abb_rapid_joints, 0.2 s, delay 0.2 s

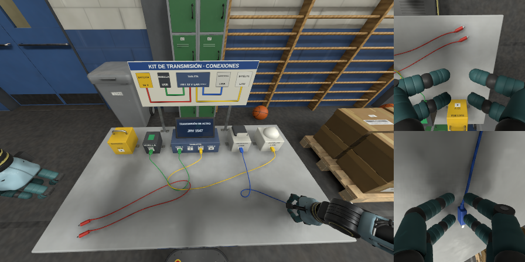R joints 76 108 -123 132 34 -41 62, 297 -413 25, 36 -8 -93, 91 -20 36, 12, tips 19 -14 131, 19 14 131, -19 14 131, -19 -14 131. L joints 91 112 -80 131 97 -98 -71, 286 428 255, 0 0 -100, 0 100 0, 22, tips 19 19 109, 19 -19 109, -19 -19 109, -19 19 109. Torso joints 735. Base. Camera 133 -1 639, 71 -1 -70, -1 -100 0
T_ROB_R: MoveAbsJ [75.5,107.7,-123.1,131.7,34.0,-40.8,62.1], vmax, fine, tool0;
T_ROB_R: g_MoveTo 11.8;
T_ROB_R: Set_thumb [18.8,-14.2,131.0];
T_ROB_R: Set_index [18.6,13.8,131.0];
T_ROB_R: Set_middle [-18.6,13.9,130.9];
T_ROB_R: Set_ring [-18.6,-13.7,130.7];
T_ROB_L: MoveAbsJ [91.2,112.4,-80.1,131.3,96.7,-98.4,-70.9], vmax, fine, tool0;
T_ROB_L: g_MoveTo 21.5;
T_ROB_L: Set_thumb [18.6,19.0,109.1];
T_ROB_L: Set_index [18.6,-18.7,108.7];
T_ROB_L: Set_middle [-18.6,-18.9,108.7];
T_ROB_L: Set_ring [-18.6,18.7,108.7];
Set_torso [735.0];
Set_base [0.0,0.0,0.0];

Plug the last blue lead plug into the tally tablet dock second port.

T_ROB_R: MoveAbsJ [75.5,101.6,-118.4,126.2,49.0,-45.4,54.2], vmax, fine, tool0;
T_ROB_R: g_MoveTo 11.6;
T_ROB_R: Set_thumb [18.8,-13.6,130.9];
T_ROB_R: Set_index [18.6,13.7,131.1];
T_ROB_R: Set_middle [-18.6,13.8,131.1];
T_ROB_R: Set_ring [-18.6,-14.0,130.8];
T_ROB_L: MoveAbsJ [91.2,112.3,-80.1,131.3,96.7,-98.5,-70.8], vmax, fine, tool0;
T_ROB_L: g_MoveTo 21.9;
T_ROB_L: Set_thumb [18.6,18.9,108.6];
T_ROB_L: Set_index [18.6,-19.7,109.0];
T_ROB_L: Set_middle [-18.6,-19.6,109.0];
T_ROB_L: Set_ring [-18.6,19.7,109.0];
Set_base [0.2,0.0,0.0];
